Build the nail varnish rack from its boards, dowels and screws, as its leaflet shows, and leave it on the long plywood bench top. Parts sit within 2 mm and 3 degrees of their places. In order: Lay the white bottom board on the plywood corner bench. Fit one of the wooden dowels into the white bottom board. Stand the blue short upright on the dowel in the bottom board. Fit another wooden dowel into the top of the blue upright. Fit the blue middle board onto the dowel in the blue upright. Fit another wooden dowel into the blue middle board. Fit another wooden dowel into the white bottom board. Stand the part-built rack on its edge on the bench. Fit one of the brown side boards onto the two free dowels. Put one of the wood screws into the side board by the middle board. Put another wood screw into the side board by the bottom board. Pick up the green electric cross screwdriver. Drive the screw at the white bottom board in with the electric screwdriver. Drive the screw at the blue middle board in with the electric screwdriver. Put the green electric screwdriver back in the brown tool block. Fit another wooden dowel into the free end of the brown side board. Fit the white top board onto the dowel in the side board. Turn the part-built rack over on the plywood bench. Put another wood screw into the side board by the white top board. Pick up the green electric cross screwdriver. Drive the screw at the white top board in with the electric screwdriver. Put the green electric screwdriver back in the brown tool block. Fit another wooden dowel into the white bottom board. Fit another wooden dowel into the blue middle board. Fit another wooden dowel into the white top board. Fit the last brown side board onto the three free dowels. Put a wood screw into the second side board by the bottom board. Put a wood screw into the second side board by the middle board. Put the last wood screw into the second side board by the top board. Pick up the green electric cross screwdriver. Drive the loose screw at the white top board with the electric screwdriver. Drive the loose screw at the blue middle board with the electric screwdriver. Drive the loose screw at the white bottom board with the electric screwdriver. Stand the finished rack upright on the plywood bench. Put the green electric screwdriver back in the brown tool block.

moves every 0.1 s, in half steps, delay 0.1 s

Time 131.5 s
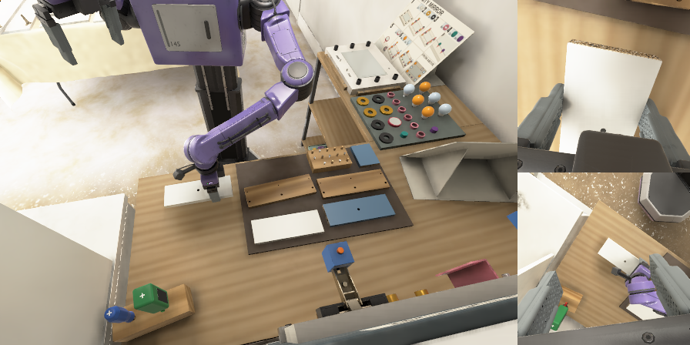C556 R419570367482598503557508582094e395532441 L461689354501600501513501401080e528614400

L486554495499528502500
L494550495
L498540499
L500532500
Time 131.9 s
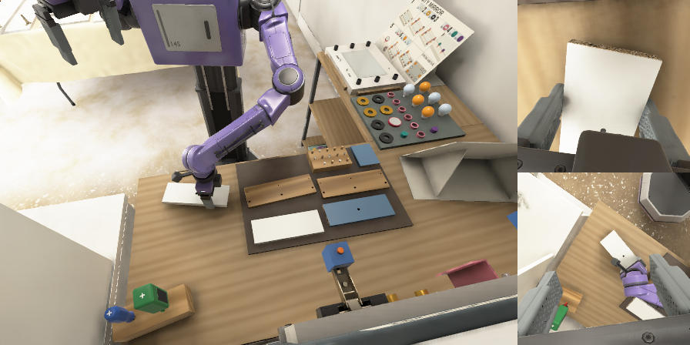C556 R419570367482598503557508582094e395532441 L458698352500600500492500400080e522617399

L500518500
hold
hold
hold
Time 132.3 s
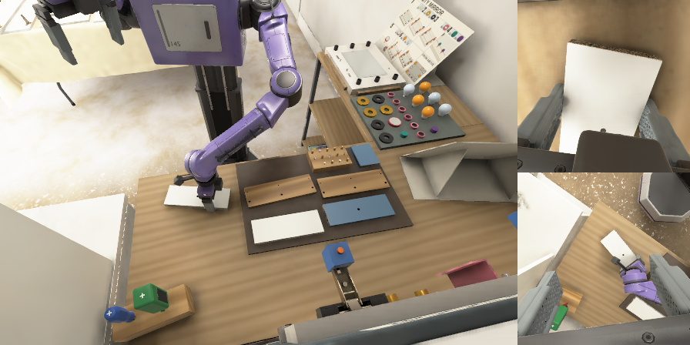C556 R419570367482598503557508582094e395532441 L458702352500600500492500400080e521619400

hold
L502502501500500500514
L502500501
hold
L500496500
L500476500
L500452500
L502428501500498500500
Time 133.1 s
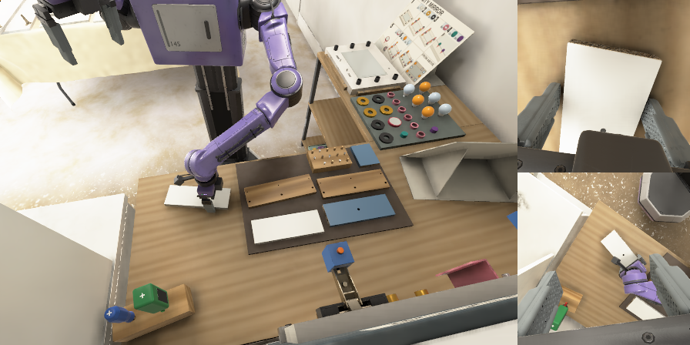C556 R419570367482598503557508582094e395532441 L458701352500600500492500400094e522619400

L508414503500492500500
L528406513500474500500
L548404523500452500500
L568418533500434500500e580474523
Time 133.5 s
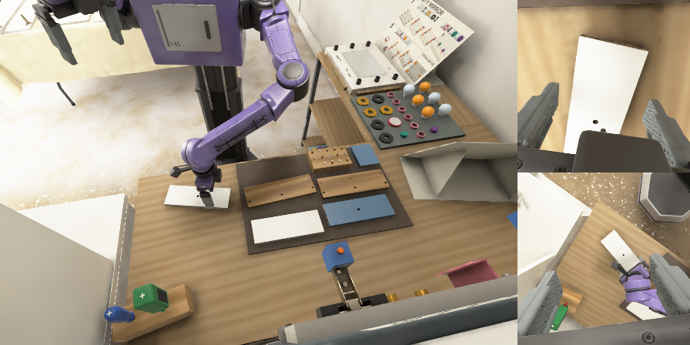C556 R419570367482598503557508582094e395532441 L459688353500600500497500400094e527612399

L576434535500424500500
L580452537503420500500
L580462537503420500500
L577468537503420500500
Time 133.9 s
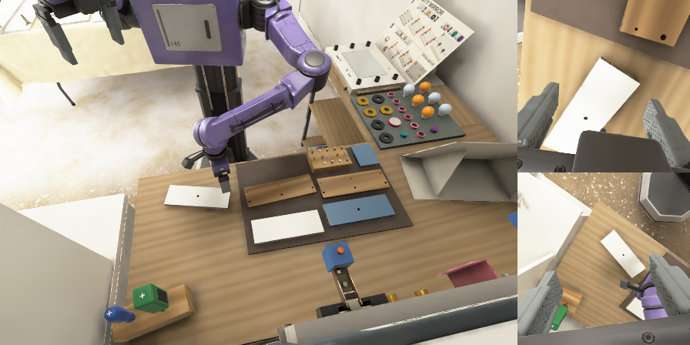C556 R420570367482598503557508582094e394532441 L471676359500600499537500407094e541608404

L577474537501418498500
L578476536501418498500
L578480536500418500500
L576482535500420500500
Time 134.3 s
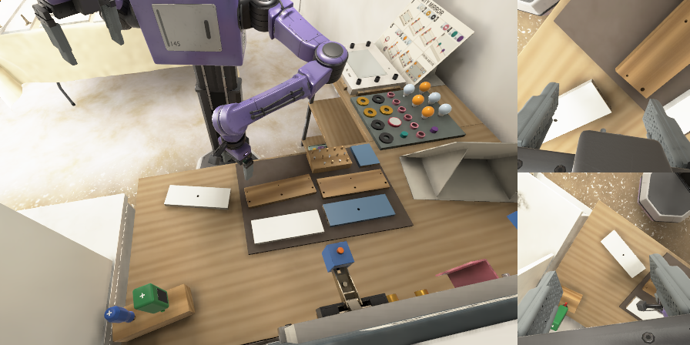C556 R419570367482598503557508582094e394532441 L484671365500600500575500434094e553607412

L575484536500420500500
L574486535503420500500e553496560
L574486535503420500460e549496562
L574488535503420500460e548494566
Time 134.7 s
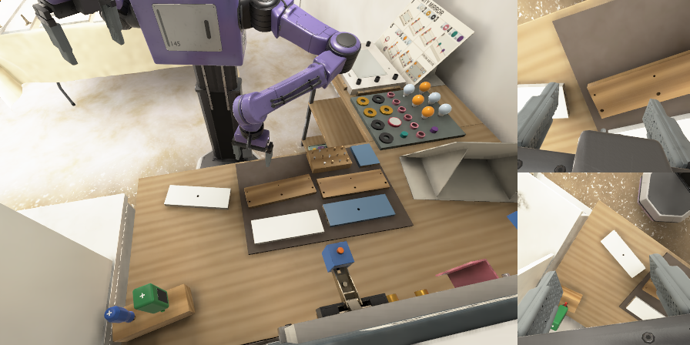C556 R419570367482598503557508582094e394532441 L497668371500600499597500475094e563605422

L576488535501420498460e546490569
L575490536500420500464
L575490536500420500500
L574492535500420500500
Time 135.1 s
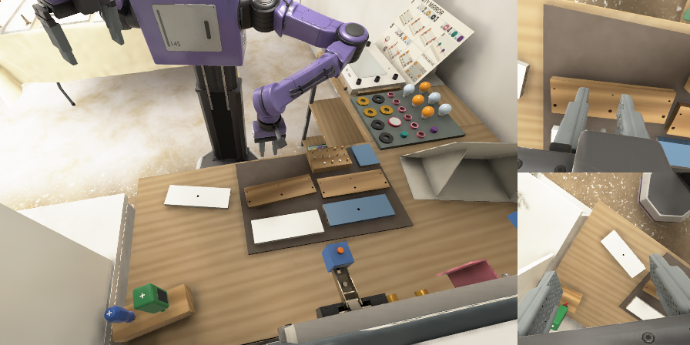C556 R419570367482598503557508582094e395532441 L509666377499600500598500522019e571604434

L574494535501420498500
L576496535501420498500
L576498535501422498500
L576502535500420500500
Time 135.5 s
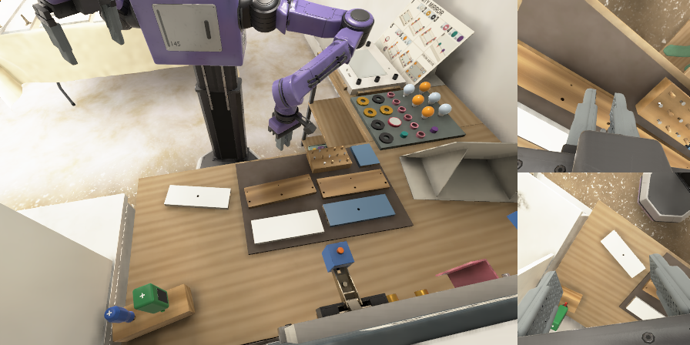C556 R419570367482598503557508582094e395532441 L522664383500600500577500564018e577600446

L575504536500420500500
L577508537500420500500
L577514537502420501500
L578524536500422500500
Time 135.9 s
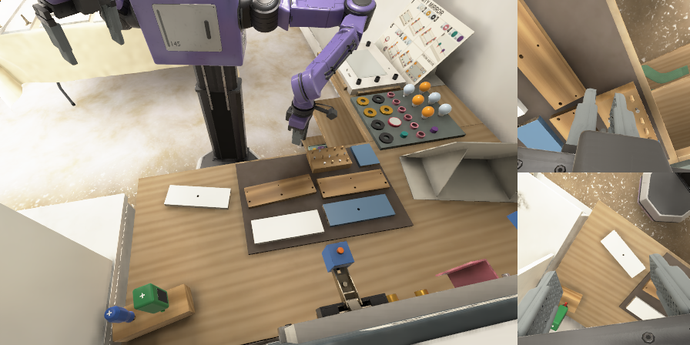C556 R419570367482598503557508582094e394532441 L535665389500600500540500592018e579595459

L575538536500424500500
L564558531501436498500e499482534
L548572523501452498500
L528576513500472500500
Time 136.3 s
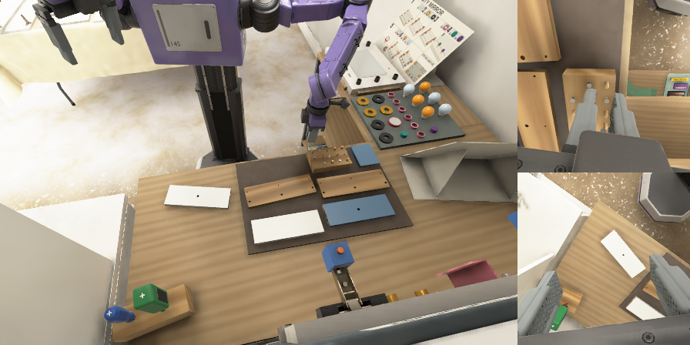C556 R419570367482598503557508582094e395532441 L547671395500600500496500600018e580591469

L514566505
L504542501500496500500
hold
hold
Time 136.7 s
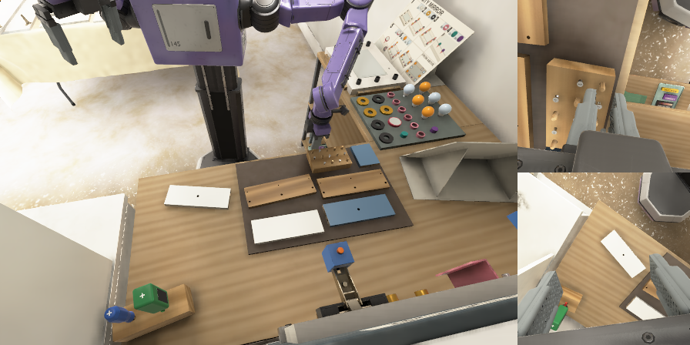C556 R419570367482598503557508582094e395532441 L551682397500600500484500599018e580592467

L499500502
hold
hold
L503518500
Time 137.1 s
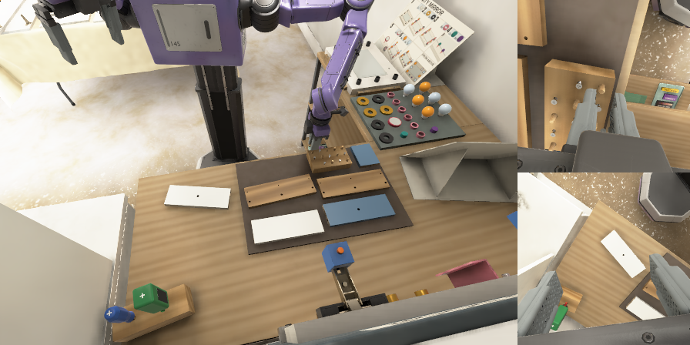C556 R419570367482598503557508582094e395532441 L551683397500600500484500599018e580592467

L504536498
L504548498
L501546498
L500530500
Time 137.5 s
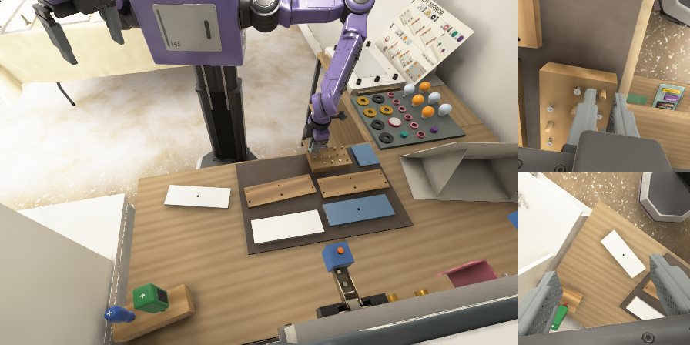C556 R419570367482598503557508582094e395532441 L552688396500600500484500599018e580593465

L500514500
hold
hold
hold
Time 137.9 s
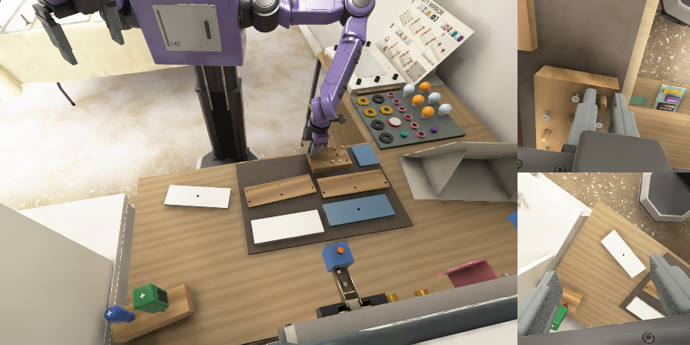C556 R419570367482598503557508582094e395532441 L552691396500600500484500599018e580594464

hold
L500500500500500500482
hold
hold
hold
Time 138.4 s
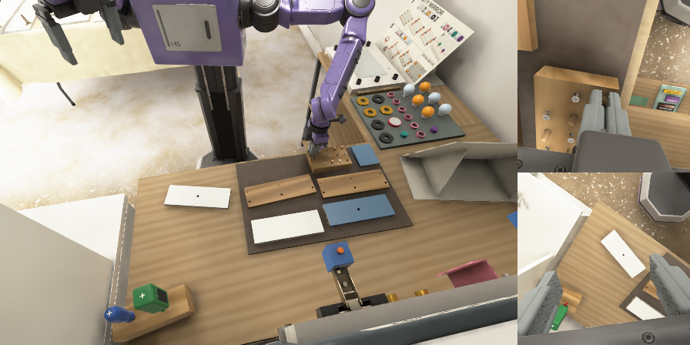C556 R419570367482598503557508582094e395532441 L552691396500600500484500599007e580594464

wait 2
L500476500
L498452499
L496426499
L487414498
